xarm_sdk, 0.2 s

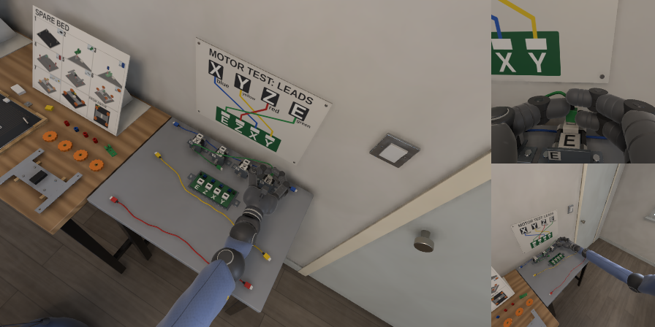R 1006 -508 83, 100 2 -10, 1 -100 -7, 0, tips 0 -15 160, 15 1 159, -15 14 161. Base. Camera 493 -522 838, 54 12 -83, 43 -89 15
arm.set_servo_cartesian([1005.8, -507.7, 82.7, -145.7, -83.2, -33.4])
arm.set_gripper_position(0)
arm.move_thumb(0.0, -15.1, 159.6)
arm.move_index(15.2, 0.7, 159.0)
arm.move_middle(-15.2, 13.6, 160.9)
base.move(0.0, 0.0, 0.0)

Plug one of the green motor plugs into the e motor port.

arm.set_servo_cartesian([1005.4, -506.6, 71.0, -146.4, -83.0, -32.8])
arm.move_thumb(0.0, 4.7, 145.6)
arm.move_index(15.2, -11.8, 150.6)
arm.move_middle(-15.2, -5.3, 150.9)
